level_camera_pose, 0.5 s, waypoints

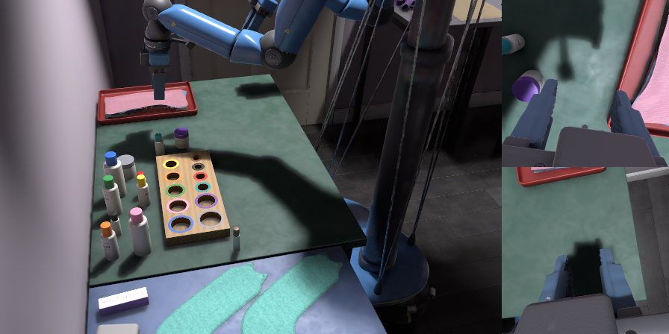R -5 559 1464, -48 87 -12, -23 0 97, 30. L -254 627 1197, -10 99 -2, -24 -1 97, 56. Base. Camera 1565, 0 60 80, 100 -1 0
R499640616452587488477500597030 L436657549490599498476499597056 B500500500

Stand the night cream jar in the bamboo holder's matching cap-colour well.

L453672531483599496477500597056
